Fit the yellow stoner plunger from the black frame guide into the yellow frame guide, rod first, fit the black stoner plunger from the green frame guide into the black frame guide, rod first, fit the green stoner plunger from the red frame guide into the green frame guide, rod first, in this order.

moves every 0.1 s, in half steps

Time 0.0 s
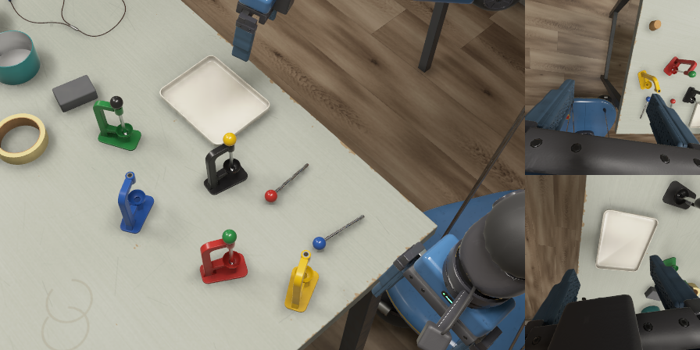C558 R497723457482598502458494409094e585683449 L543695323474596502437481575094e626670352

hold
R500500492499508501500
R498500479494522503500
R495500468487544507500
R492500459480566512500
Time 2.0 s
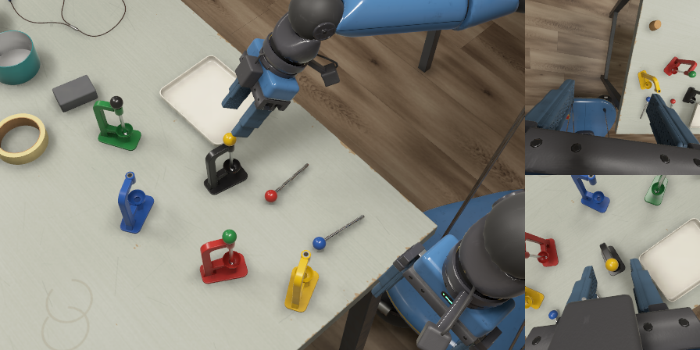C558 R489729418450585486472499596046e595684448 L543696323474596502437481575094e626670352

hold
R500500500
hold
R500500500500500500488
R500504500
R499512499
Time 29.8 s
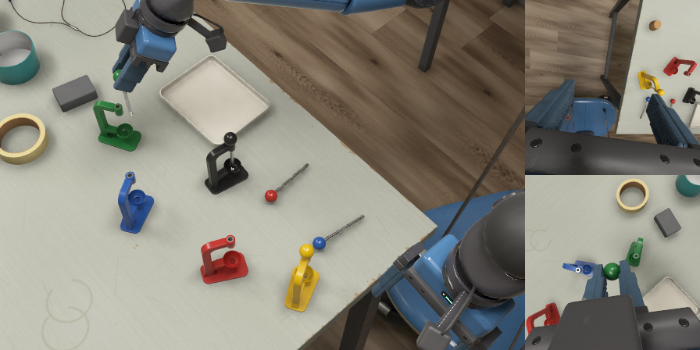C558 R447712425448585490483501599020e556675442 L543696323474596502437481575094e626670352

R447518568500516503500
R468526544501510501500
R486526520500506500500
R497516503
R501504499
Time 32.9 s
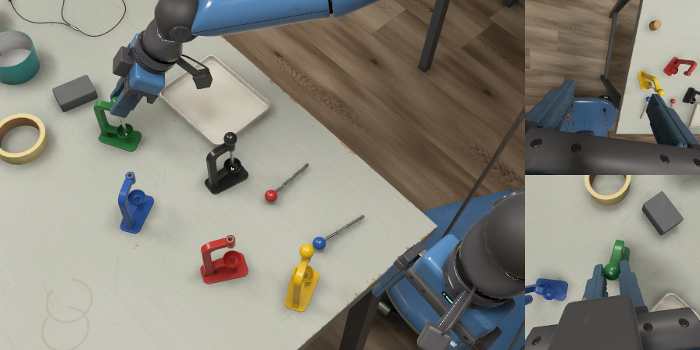C558 R440742435447585495492501600025e547671444 L543696323474596502437481575094e626670352

hold
hold
hold
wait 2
R503488500
R504476501
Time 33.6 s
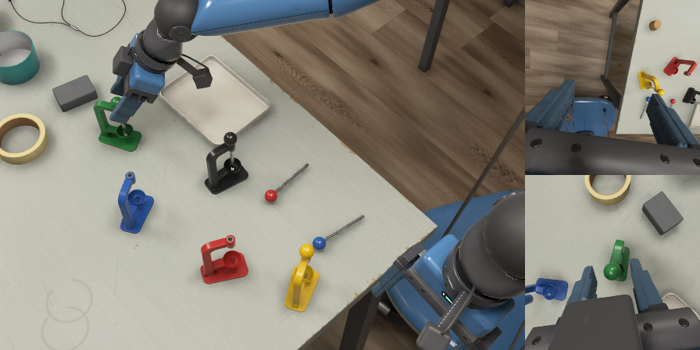C558 R440741435447585495492501600046e548671444 L543696323474596502437481575094e626670352

R510460501
R514442503
R524426501
R531420502
R535428504
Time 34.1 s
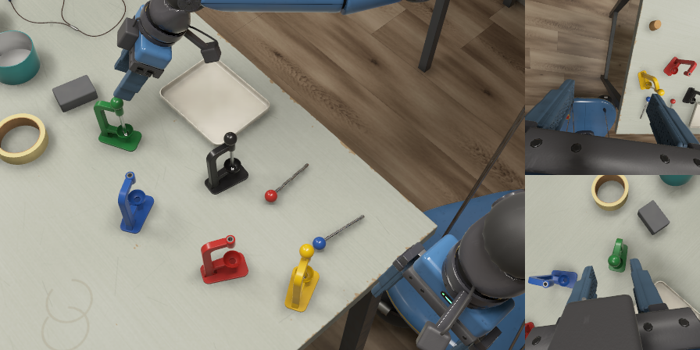C558 R445724436447585495492501600046e556675445 L542696323474596502437481575094e626670352

R535442504
R525460503
R514476503
R507490501
R503498500
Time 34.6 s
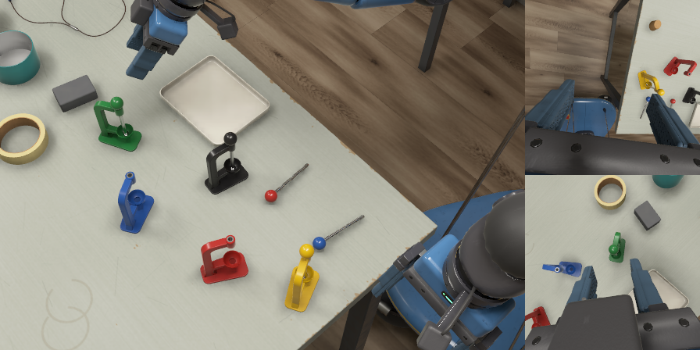C558 R451714437447585495492501600046e561677445 L543696323474596502437481575094e626670352

hold
hold
hold
hold
hold
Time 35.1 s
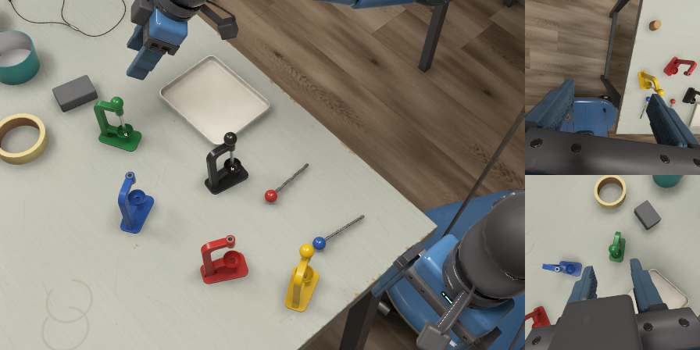C558 R451714436447585495492501600046e561677445 L543696323474596502437481575094e626670352

hold
hold
hold
hold
hold
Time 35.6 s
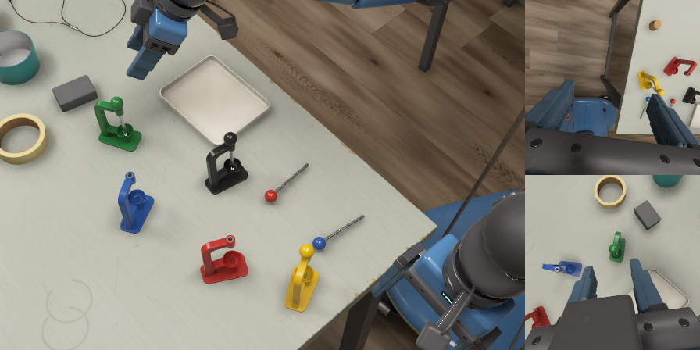C558 R451714436447585495492501600046e561677445 L542696323474596502437481575094e626670352

done
